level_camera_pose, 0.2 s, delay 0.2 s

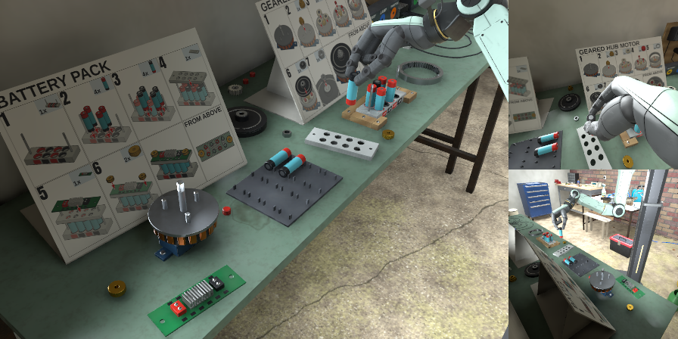R 209 469 961, -61 76 -22, -34 0 94, 5, tips 19 39 149, 21 74 150, 8 54 76, -14 52 67. Base. Camera 642, -1 60 80, 100 1 0
R552617490439576478466500594005t500500500i500500500m500500500r500500500 B500500500

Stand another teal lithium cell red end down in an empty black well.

R568614510437577490483500599000t501514496i502488496
